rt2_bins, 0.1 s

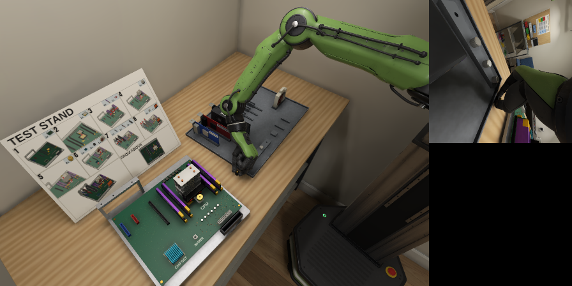R 372 -453 14, 57 11 -82, -19 98 0, 2, tips 14 35 124, 16 59 124, 7 45 64, -10 42 56. Base. Camera 724 -155 730, -40 -48 -78, -76 65 0

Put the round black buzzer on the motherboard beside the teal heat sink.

0 128 128 130 131 128 130 255 128 128 128 128 128 128 128 128 128 128 128 128 128 128 128
